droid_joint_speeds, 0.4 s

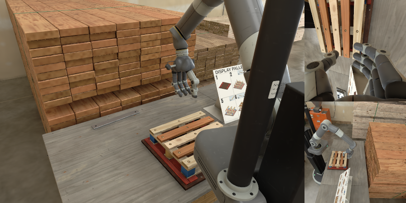R joints -5 32 2 96 -26 81 -33, 549 45 216, -29 -7 -96, 91 30 -29, 41, tips 0 -61 176, 30 4 174, 0 4 173, -30 4 174. Torso joints 855. Base. Camera -364 429 701, 85 -20 -48, -23 -97 0

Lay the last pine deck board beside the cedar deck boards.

done
